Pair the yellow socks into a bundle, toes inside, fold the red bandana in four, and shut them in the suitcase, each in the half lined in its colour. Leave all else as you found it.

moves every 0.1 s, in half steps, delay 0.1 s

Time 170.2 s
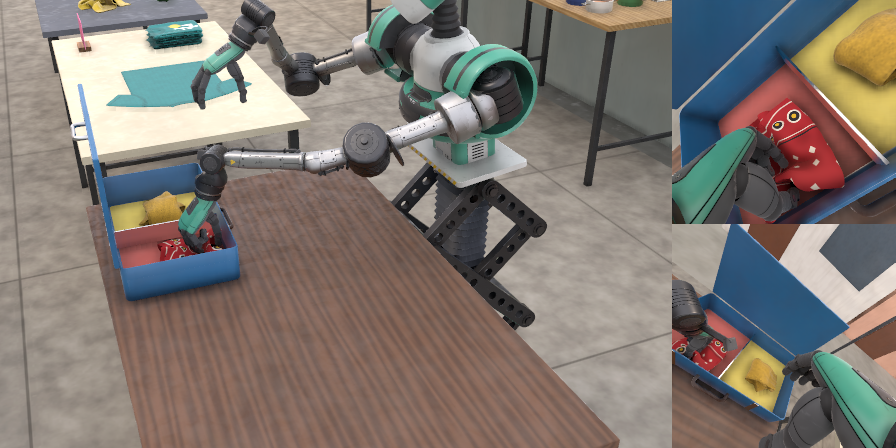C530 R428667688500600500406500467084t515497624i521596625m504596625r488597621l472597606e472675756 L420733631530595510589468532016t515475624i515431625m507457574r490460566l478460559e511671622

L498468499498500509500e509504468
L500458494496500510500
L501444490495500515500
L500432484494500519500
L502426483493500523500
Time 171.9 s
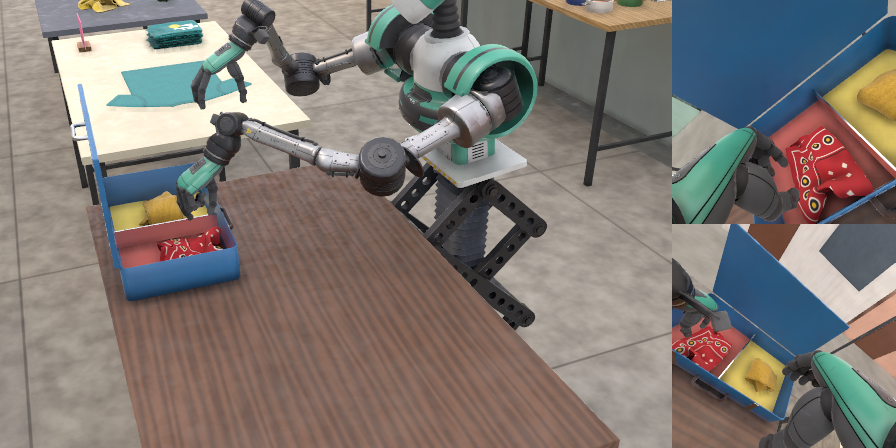C530 R428667688500600500406500467084t515497624i521596625m504596625r488597621l472597606e472675756 L418708626507600503594493533024t515480626i515425627m506458581r490461569l479461560e518672604

Lt500528497i502474497m498445538r498444549l493455546
Li505484497m500454517r498437525l492434525
Lm500476502r500465505l492448504
Lm500487499r500484498l499475494
Lr500494499l500492496
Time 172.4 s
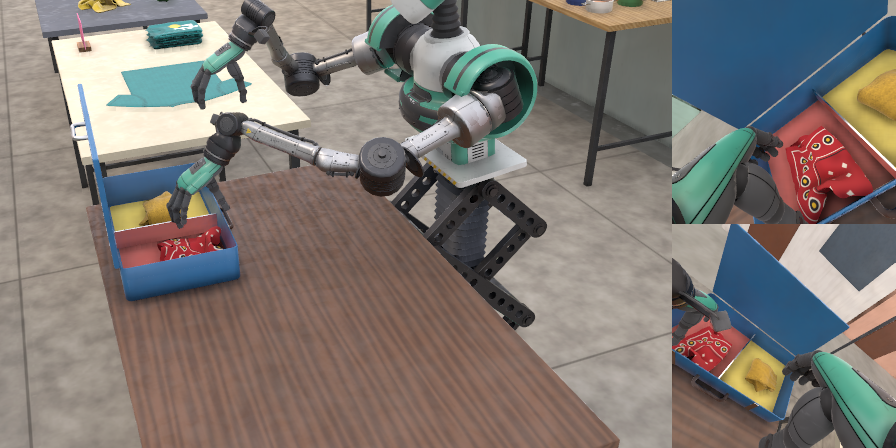C530 R428667688500600500406500467084t515497624i521596625m504596625r488597621l472597606e472675756 L418709626507600503594493533096t515512623i521394624m504399626r487399623l471400605e518672604

hold
Lt500493501i500502500m500503500r500501499l501502501
L500500500499504502500t500490501i500507501m500510500r500508500l501507503
L497500500496510502500t500491501i500508501m500513500r500511500l500504502
L493498502492520503500t500493500i500507500m500506500r500505500l500505502
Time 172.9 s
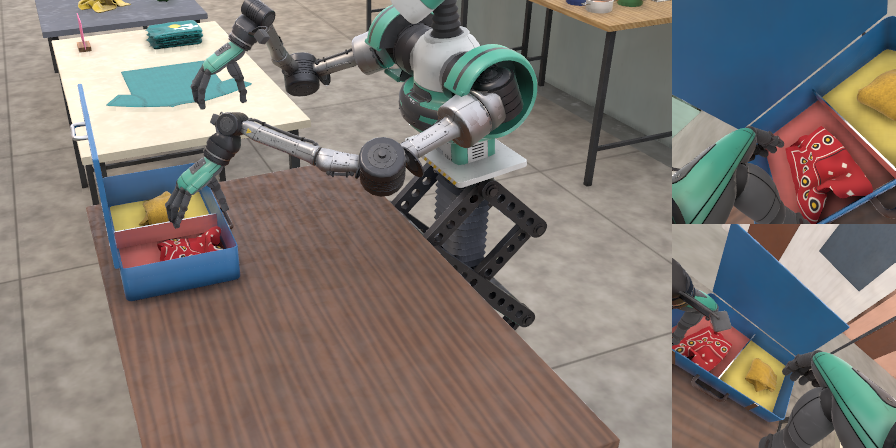C530 R428667688500600500406500467084t515497624i521596625m504596625r488597621l472597606e472675756 L418709626506600502595494531090t515504624i521399625m504401625r487399622l473403606e518672604

L489498504489528506500t500495500i500506500m500505500r500504500
L488498505486534507500t500497500i500501500m500501500r500504500
L489500504486538507500i500503500m500502500
L488498505486540507500r500502500l499497499
L489498504486540507500e501492490
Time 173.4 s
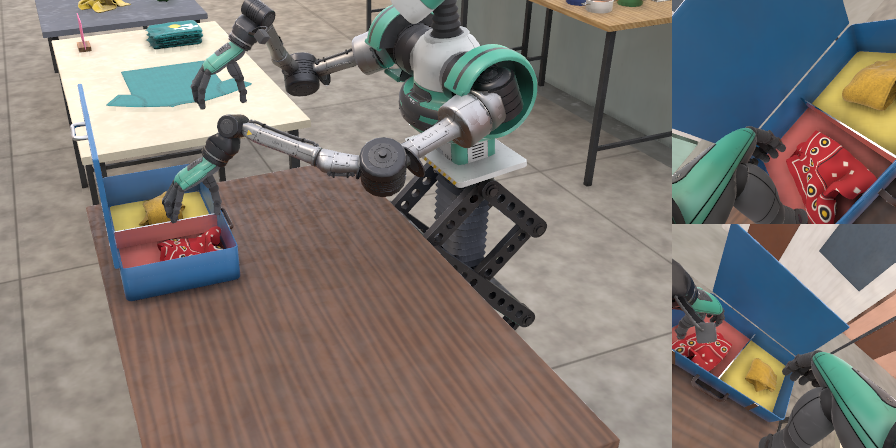C530 R428667688500600500406500467084t515497624i521596625m504596625r488597621l472597606e472675756 L416708627501600492600499509078t515499624i521405625m504407625r487407622l473409609e518672603

L487498502486538507500
L487498502486538507500
L488498505486538507500
L488498505486538507500
L489498504488538505500
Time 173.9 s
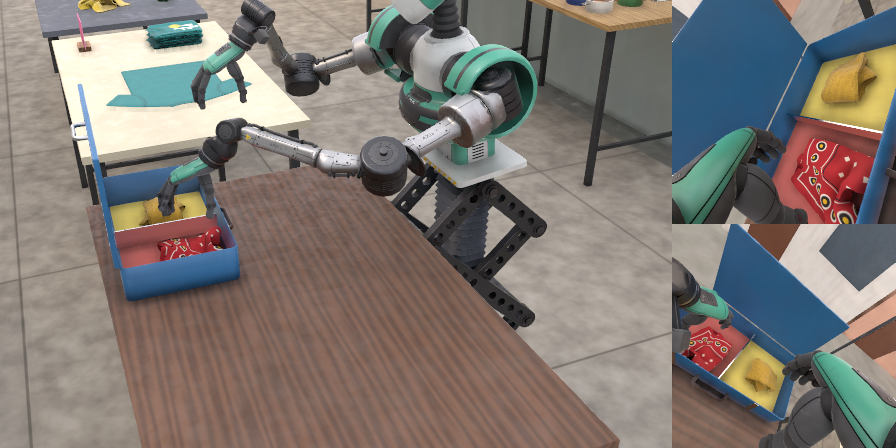C530 R428667688500600500406500467084t515497624i521596625m504596625r488597621l472597606e472675756 L412708627492598481597503475076t515499624i521408625m504407625r487407622l472407608e518670602

L489498504488538505500
L489498504486538507500
L487500502486538507500
L487500502486540507500
L489500501486538507500
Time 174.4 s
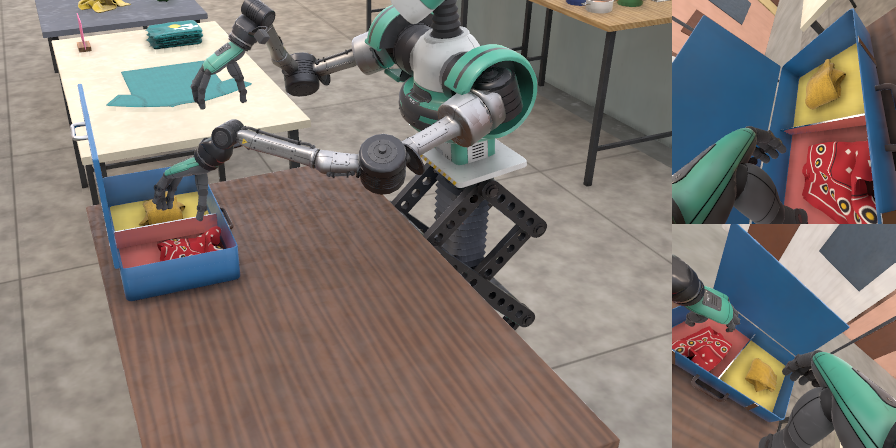C530 R428667688500600500406500467084t515497624i521596625m504596625r488597621l472597606e472675756 L408707628478594474581503442076t515499624i521408625m504407625r487407622l472407608e517669603

L490508502489534506500
L490520502490528505500
L490542499495518503500
L490558496496508502500
L493568496
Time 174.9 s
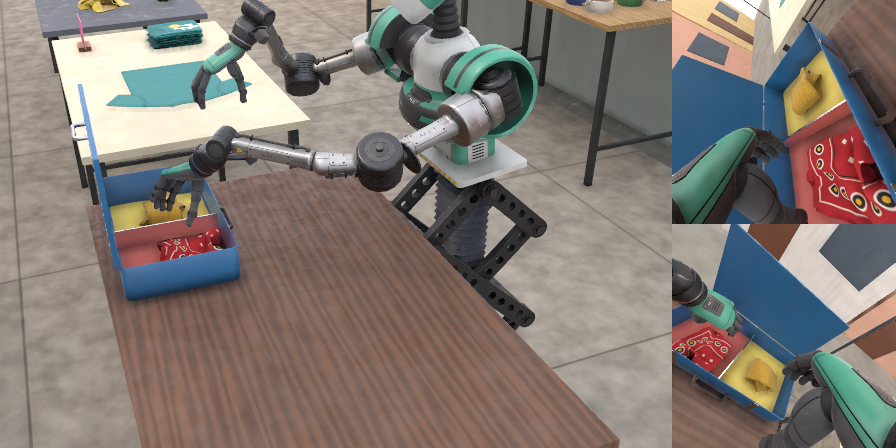C530 R428667688500600500406500467084t515497624i521596625m504596625r488597621l472597606e472675756 L405713628468591473565500424076t515499624i521408625m504407625r487407622l472407608e516671607

L491564498
L494552498
L496534499
L498516499
hold
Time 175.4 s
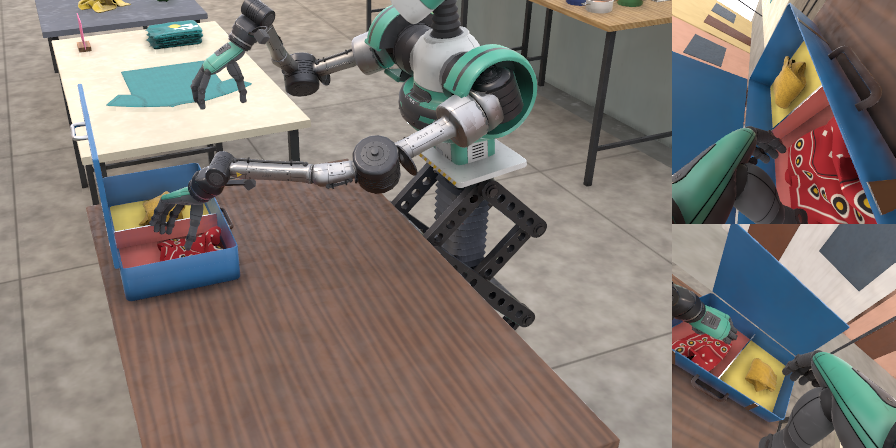C530 R428667688500600500406500467084t515497624i521596625m504596625r488597621l472597606e472675756 L404726627468591472565500424076t515499624i521408625m504407625r487407622l472407608e515674611

hold
hold
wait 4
L498506499502500501500
L498512499503500503500
L500520500507500504500
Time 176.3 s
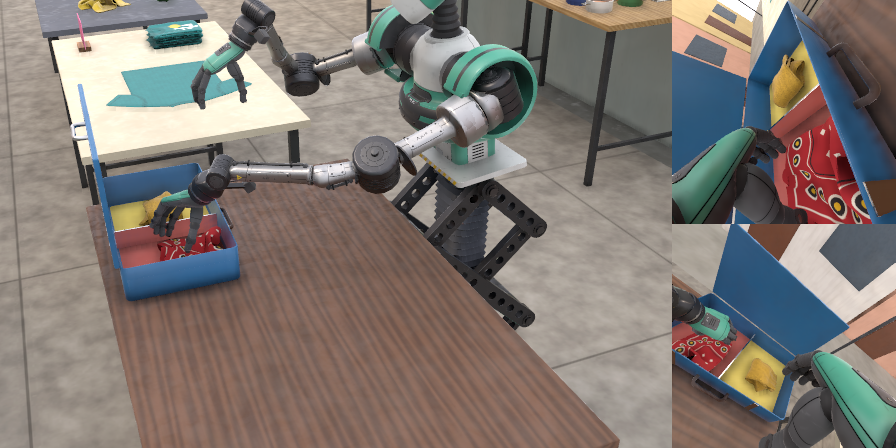C530 R428667688500600500406500467084t515497624i521596625m504596625r488597621l472597606e472675756 L403727627467591473565501424076t515499624i521408625m504407625r487407622l472407608e515675612

L499522502506500505500
L498524499505500504500
L499522502
L500516500
L499510502
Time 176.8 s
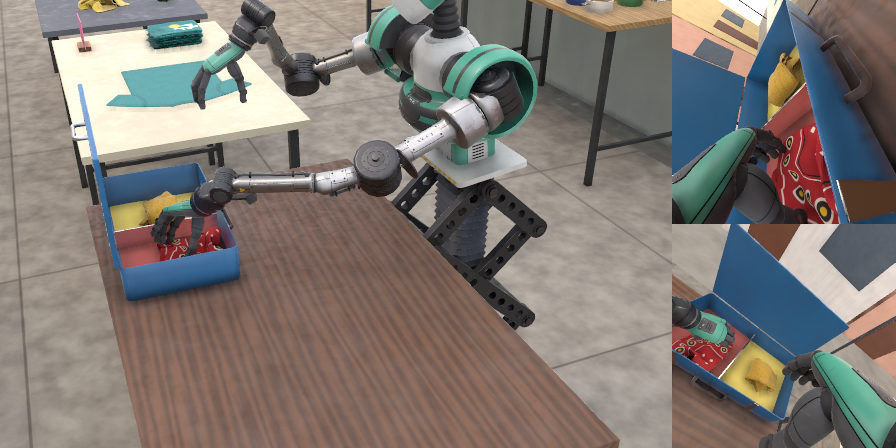C530 R428667688500600500406500467084t515497624i521596625m504596625r488597621l472597606e472675756 L403732627465591476565505424076t515499624i521408625m504407625r487407622l472407608e516677613

hold
hold
L500500500
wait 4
L500504500
L500506500
L502508501
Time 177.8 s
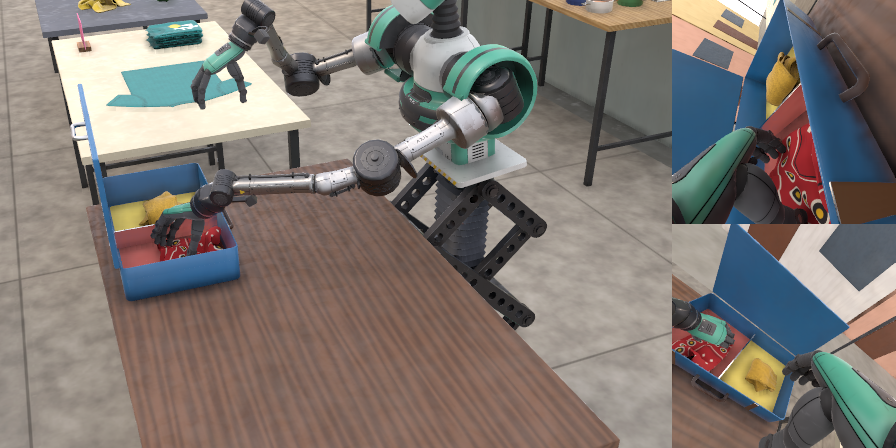C530 R428667688500600500406500467084t515497624i521596625m504596625r488597621l472597606e472675756 L403734627465591476565505424076t515499624i521408625m504407625r487407622l472407608e516677614

L501506498
L501508498
L500508500
L500508503
hold
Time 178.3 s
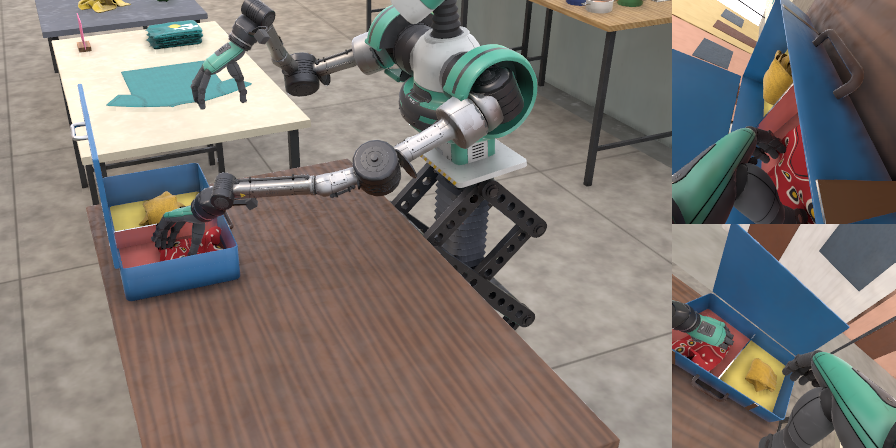C530 R428667688500600500406500467084t515497624i521596625m504596625r488597621l472597606e472675756 L403736627465591476565505424076t515499624i521408625m504407625r487407622l472407608e515678615

hold
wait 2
L500504500t502499501
L500506500498498499500
hold
hold
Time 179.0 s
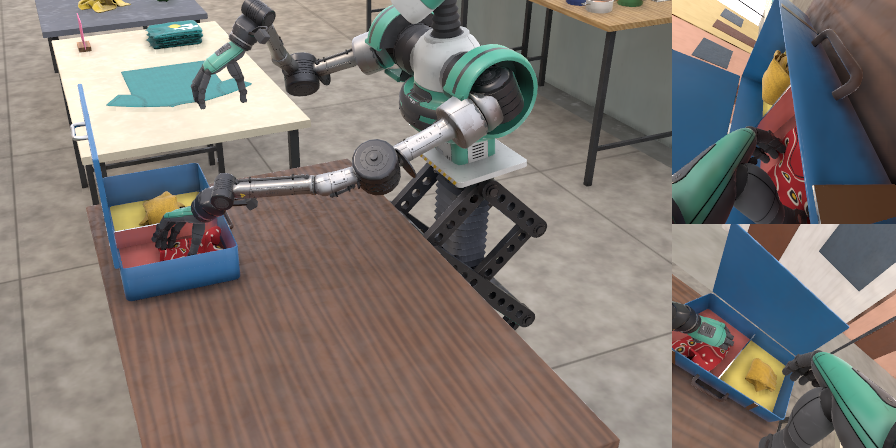C530 R428667688500600500406500467084t515497624i521596625m504596625r488597621l472597606e472675756 L403736628465590475565504424077t514499624i521408625m504407625r487407622l472407608e515677615

L500506497t503499500
hold
Lt504499500
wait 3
Lt505499500
hold
L500508500500500500500
Lt505498501
hold
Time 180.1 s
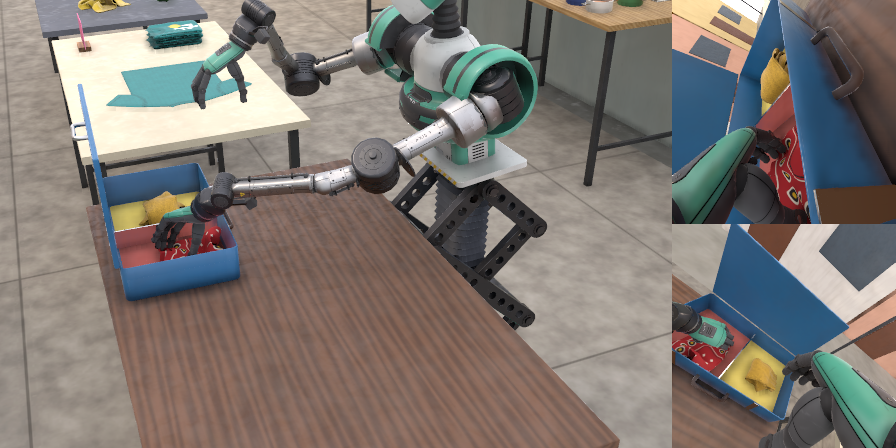C530 R428667688500600500406500467084t515497624i521596625m504596625r488597621l472597606e472675756 L403736628466590474566503425077t514499624i521408625m504407625r487407622l472407608e515677616

L501508498501500498500t506498501
Li500500501
Lt506498501
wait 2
Lt503498500i500499500m500501500r500503500l500501501
Lt502494500i500501500m500502500r500505500l500503501
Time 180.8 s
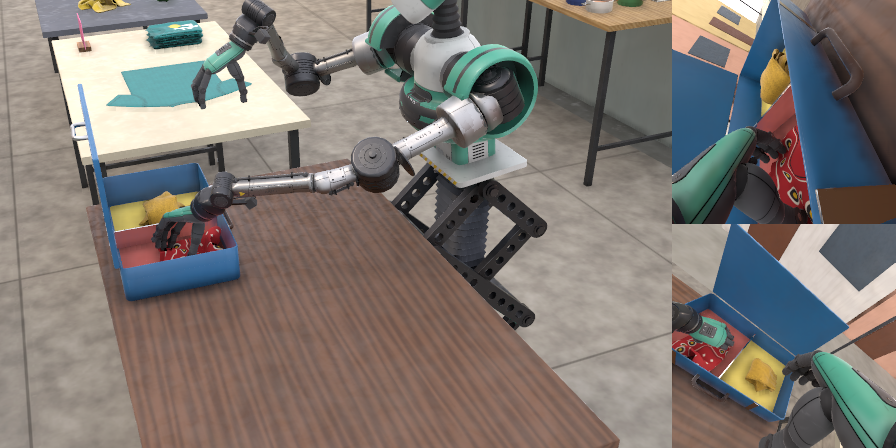C530 R428667688500600500406500467084t515497624i521596625m504596625r488597621l472597606e472675756 L403736628466591474565503424076t514499625i521408626m504407625r487407622l472407608e515677616

Lt501490500i500504500m500503500
Lt501488501i500505500m500503500r500503500l500502501
Lt502490500m500503500r500502500l500502501
Lt502494500i501504500r500503500
Lt502498501i501501501m500499501r500499500l500500499
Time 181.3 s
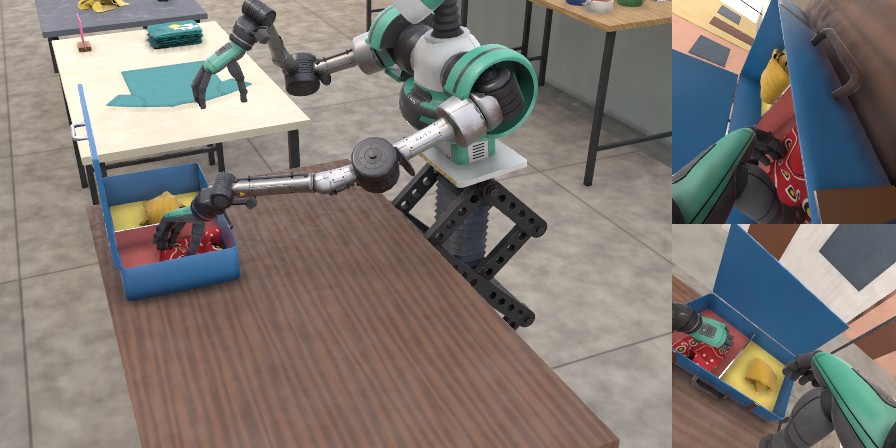C530 R428667688500600500406500467084t515497624i521596625m504596625r488597621l472597606e472675756 L403736628466591474566503425069t513494624i520409626m504412625r487413622l472411609e515677616

L498508496498498499500t502508501i501496501m500491501r500490501l500495498
L497510495t502515499i501487499m500484500r500482500l500487494
L498510493t502518498i501484498m500485500l499486494
L497510495t502516496i501485496m500490499r500490499
L497508495t503513496i501491497r500495499l499494497
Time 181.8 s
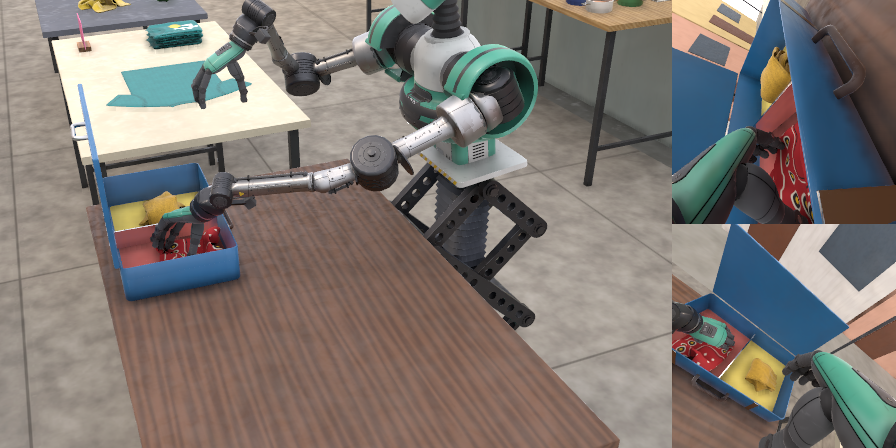C530 R428667688500600500406500467084t515497624i521596625m504596625r488597621l472597606e472675756 L402736627467591474566502425096t513508624i521395624m504395626r487396622l472400605e514676617

L498506493t504510497i500494498l500495497
Lr500499500
L498504496t503503499i500499499
L498502496498500499500t503501499i500501500
L497502495t503499500i500502500l499498499
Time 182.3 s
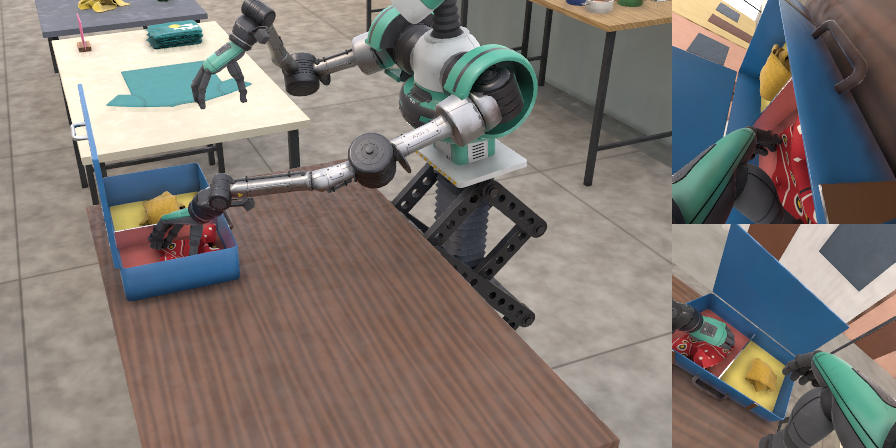C530 R428667688500600500406500467084t515497624i521596625m504596625r488597621l472597606e472675756 L402737626467591473566502425096t515517621i521390622m504393625r487393622l473397603e513675619

Lt503497501i500503501
L498502496500498500500t502496502i500506502
Lt501494502i500507503
Lt501493502i500509503
Lt500493502i500510503
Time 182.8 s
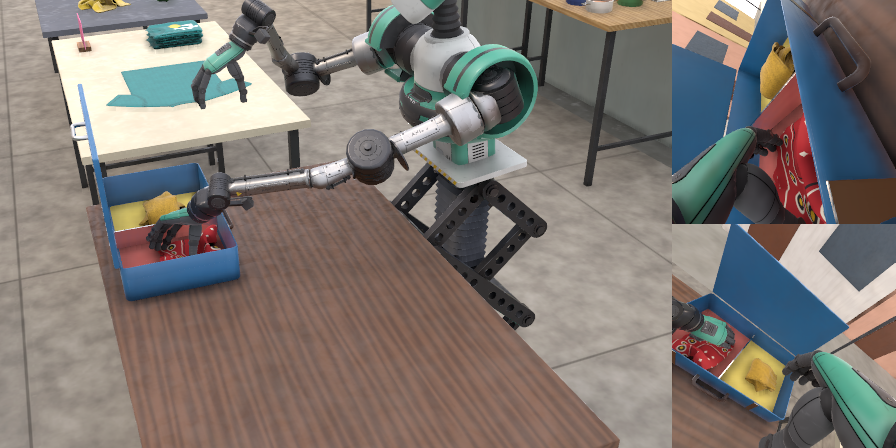C530 R428667688500600500406500467084t515497624i521596625m504596625r488597621l472597606e472675756 L402736626468591473567501425096t517513622i521394624m504393625r487393622l472396602e512674620

Lt500494501i500511503
Lt500494501i500510503
Li501510502
Lt500498500i501509502
L500500497500500500500i501509502
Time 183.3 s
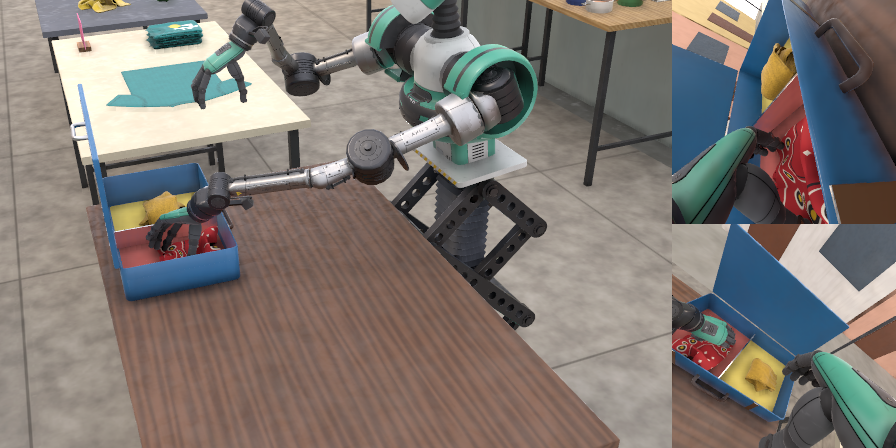C530 R428667688500600500406500467084t515497624i521596625m504596625r488597621l472597606e472675756 L401736626467591473566502425096t516508623i520401626m504393625r487393622l472396602e512674620

L503496497t501499500
L504486495498500499500t500501501
L504470495t499503501
L504452498500502497500t499503500i500498500
L511448502504504493500t499503499i500489498
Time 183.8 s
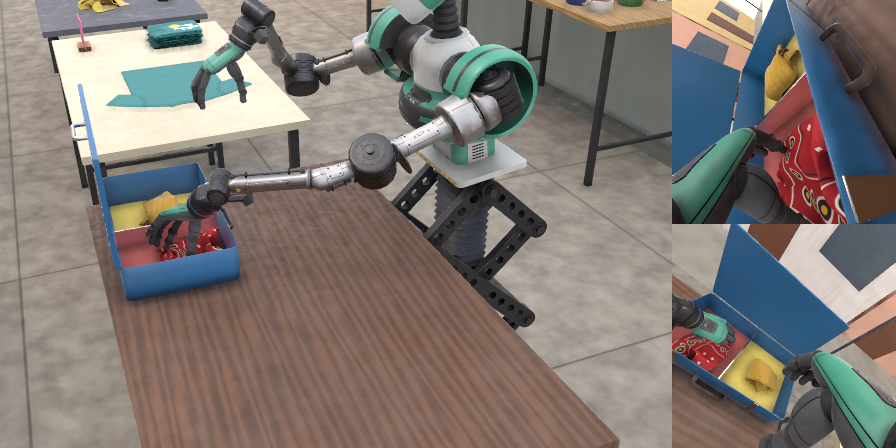C530 R427667688500600500406500467084t515497624i521596625m504596625r488597621l472597606e472675756 L402732625468591473566501425095t516510624i521408627m504393625r487393622l472396602e514675617

R500500500 L523456507508510488500i500488497
L539468513513516482500i500491497
L549478514515520476500
L554484515517522475500
L549486514515520476500
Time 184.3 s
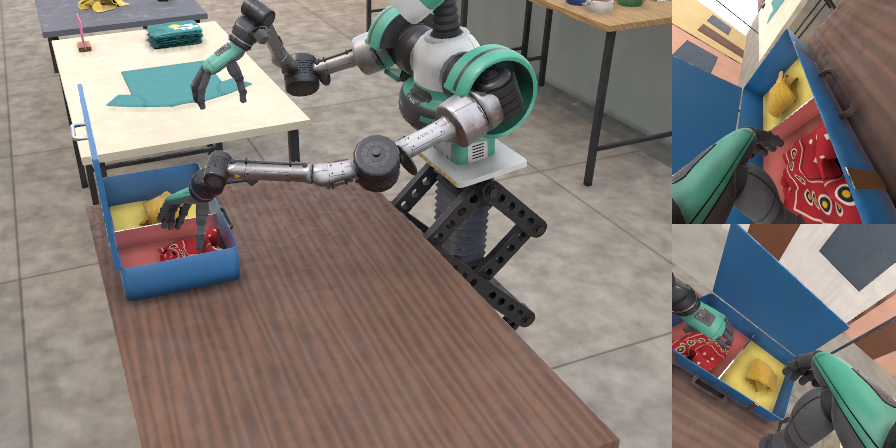C530 R427667688500600500406500467084t515497624i521596625m504596625r488597621l472597606e472675756 L412723629480597486556499417096t515512623i521395624m504393625r487393622l472396602e515673610

L538488511513516482500
L525492508508510488500
hold
hold
L500500500501500498500
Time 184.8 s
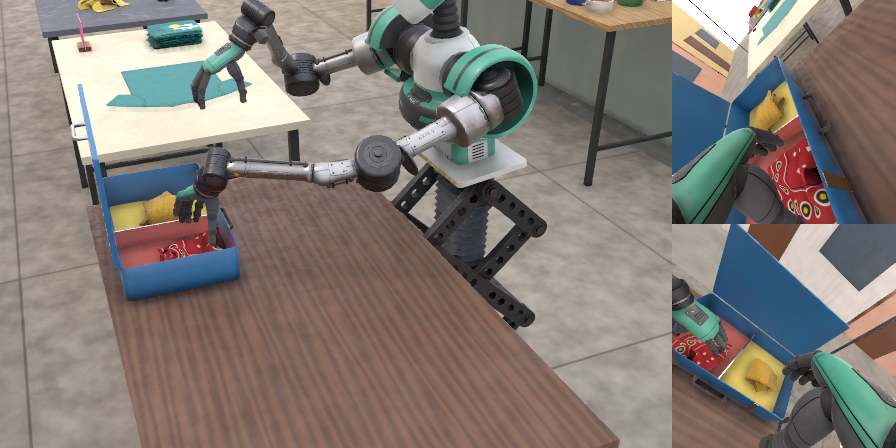C530 R427667688500600500406500467084t515497624i521596625m504596625r488597621l472597606e472675756 L418722631488599493549500413096t515512623i521395624m504393625r487393622l472396602e515672609

hold
hold
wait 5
L499500502
hold
L500500500
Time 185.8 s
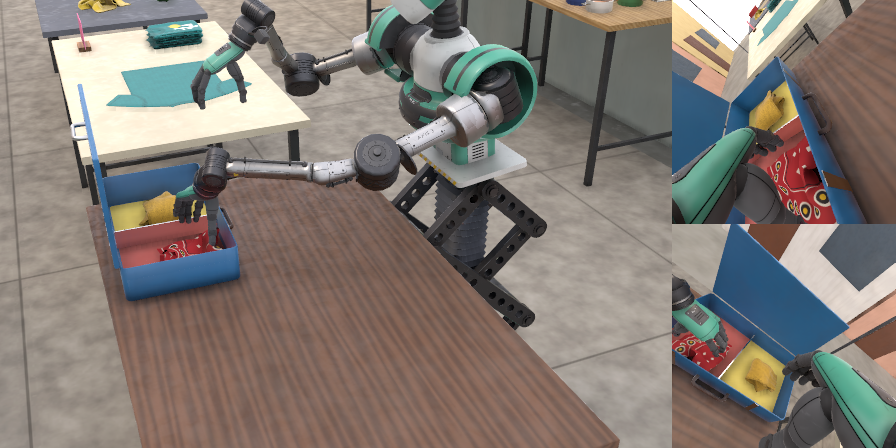C530 R427667688500600500406500467084t515497624i521596625m504596625r488597621l472597606e472675756 L417722631488599493549500413096t515512623i521395624m504393625r487393622l472396602e515672610

hold
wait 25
L502502501t500489502i500510502m500505500r500505500l500503502
L503504503501500498500m500511500r500511500l501508504
L506508502501502496500i500508501m500511500r500511500l501508504
L507510504502504494500t500496500i500504500m500505500r500505500l500503501
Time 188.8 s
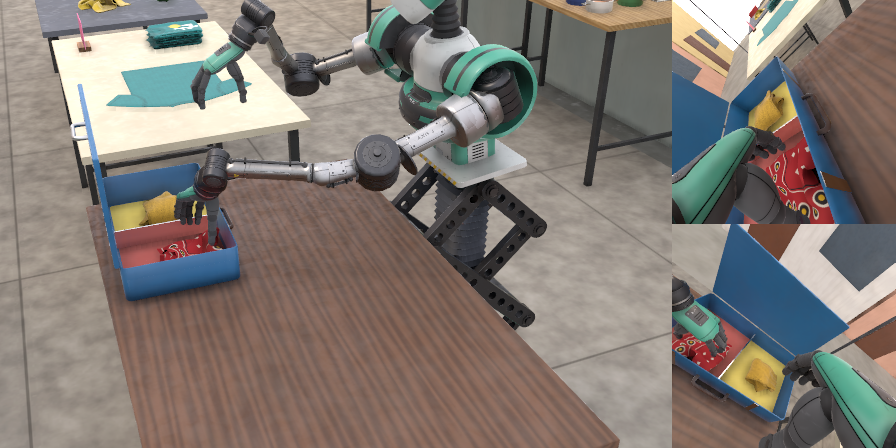C530 R427667688500600500406500467084t515497624i521596625m504596625r488597621l472597606e472675756 L418723631489599494549500413084t515502624i521404626m504403625r487403622l472402606e515672610

L507510504t500498500i499500500m500499500r500502500l500502501
L507510504503502497500t500493500i500503500m500501500
L507510504504502495500t499500500i500501500m500502500
L507512504504504495500t500501500
L507512504504504495500i500499500
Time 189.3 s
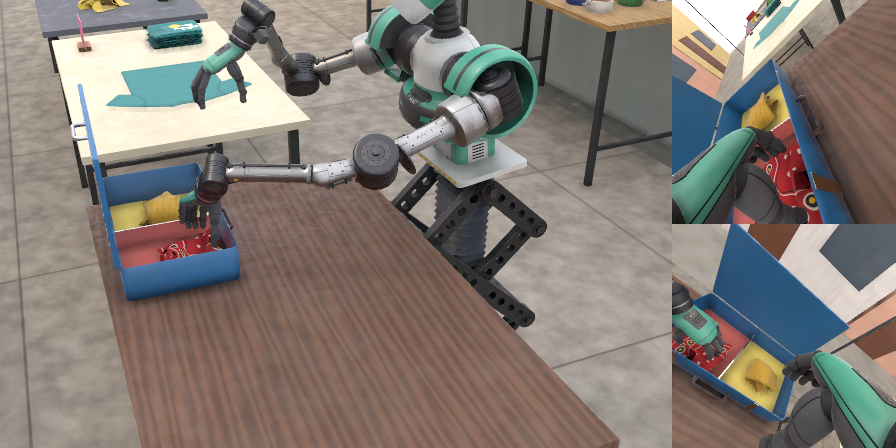C530 R428667688500600500406500467084t515497624i521596625m504596625r488597621l472597606e472675756 L420725632493600496547500412078t515498624i521407626m504405625r487405622l472404607e515672611

L507514504
L506518502501502496500t500501500
L504524501
L502530501
L500532500
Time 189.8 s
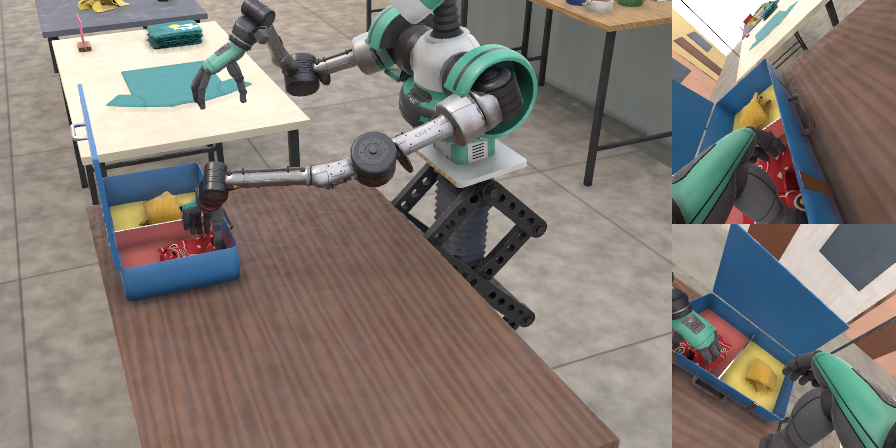C530 R427667688500600500406500467084t515497624i521596625m504596625r488597621l472597606e472675756 L421730633495600498545500411080t515501624i521406626m504405625r487405622l472404607e514672614

L500528500
L500522500
L500516500
L500510500
hold
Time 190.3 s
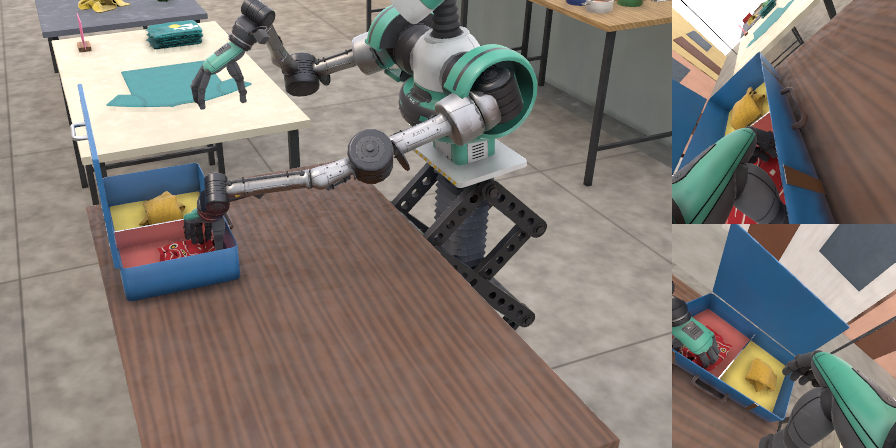C530 R427667688500600500406500467084t515497624i521596625m504596625r488597621l472597606e472675756 L421736633495600498545500411080t515501624i521406626m504405625r487405622l472404607e512672617

L500502500
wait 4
L500506500
hold
L500508500
Li500499499
